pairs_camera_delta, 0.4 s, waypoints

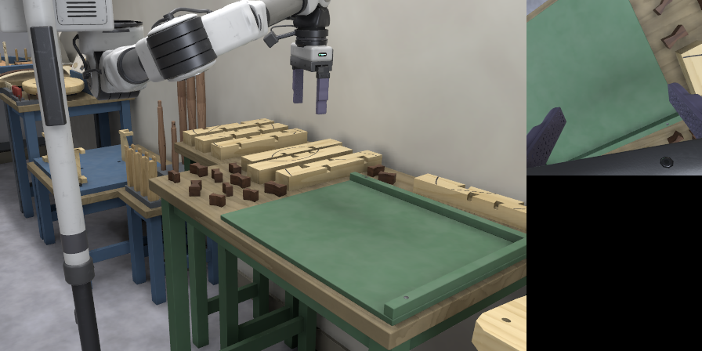R 98 -155 1144, 0 95 32, -33 -31 89, 110. Base. Camera 485, 0 -95 -33

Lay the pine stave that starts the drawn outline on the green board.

position x=+0 y=+0 z=+0 | base forward=+42 left=-58 turn_left=+6.5
